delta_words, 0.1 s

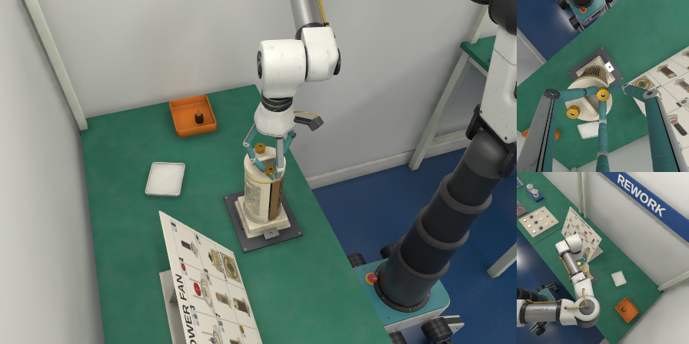R 49 730 599, 0 100 0, -72 0 -70, 18, tips 0 -15 199, 13 8 199, -14 8 199. Base. Camera 979, 2 78 63, 100 -3 0

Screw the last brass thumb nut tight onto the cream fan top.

R right 0 cw 35 close 15t500518494i477490490m522486490 B500500500
